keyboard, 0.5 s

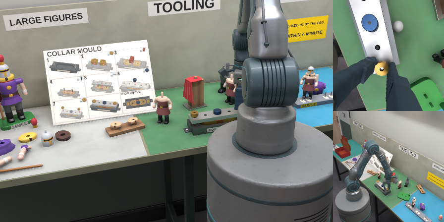R 247 621 1262, -1 100 1, 29 0 96, 28. Base. Camera 691, -2 45 89, 100 5 0

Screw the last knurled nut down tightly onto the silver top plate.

> d8 s9 e49 x27
